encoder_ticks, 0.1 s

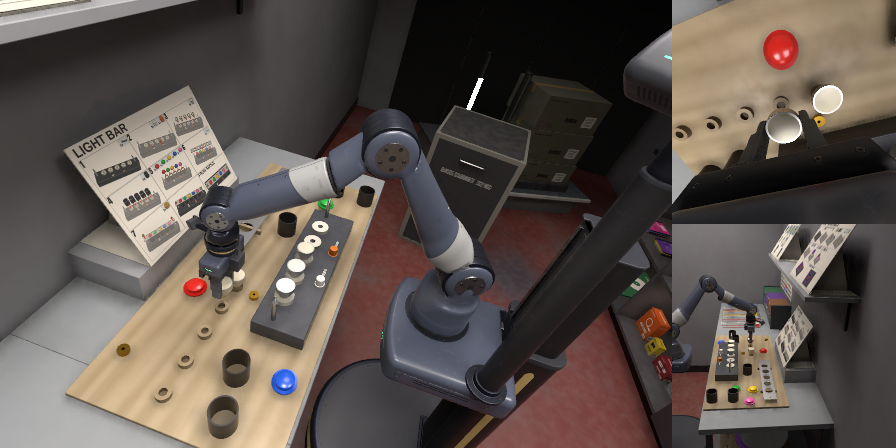R joints -18 47 71 0 62 18, 563 162 97, 0 0 -100, 0 -100 0, 44. Torso joints 538. Base. Camera 266 674 795, 11 -77 -63, -95 -28 17
1846,2577,2860,2049,2752,2249,44,538,0,0,2048

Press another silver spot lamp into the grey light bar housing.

1875,2516,2900,2047,2778,2221,30,538,0,0,2048
